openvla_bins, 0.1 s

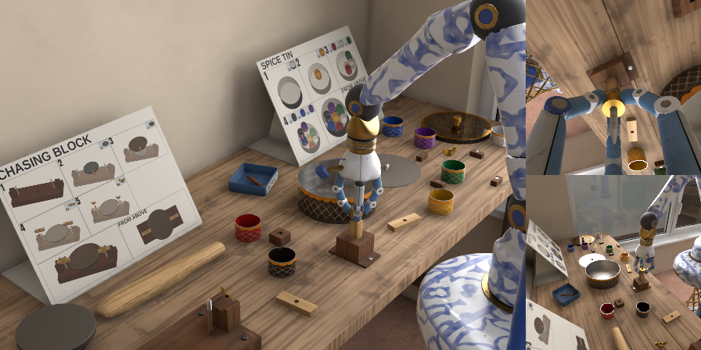R 201 76 1586, 1 87 49, 10 -48 87, 22, tips 0 -19 147, 17 9 146, -16 10 146. Base. Camera 941, -1 -88 -48

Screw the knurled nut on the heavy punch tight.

128 128 128 128 147 138 11 128 128 128 128 128 128 128 128 128 128 128 128
